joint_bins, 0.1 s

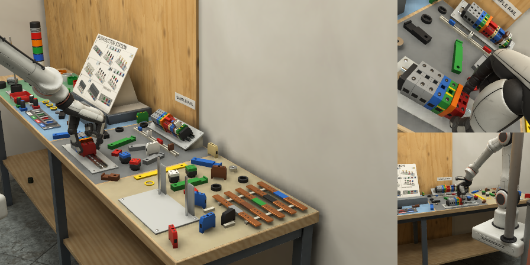R joints 11 -2 133 -32 16 33, 547 -94 823, 0 2 -100, 92 -38 0, 26, tips 19 33 176, 21 98 178, 9 64 89, -14 60 79, -31 59 72. Torso joints 380. Base. Camera -708 -1437 1532, 77 53 -34, 57 -82 0

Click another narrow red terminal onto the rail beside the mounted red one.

128 128 128 128 128 128 21 128 128 128 128 128 128 128 128 128 128 128 128 128 128 128 128 128 128 128
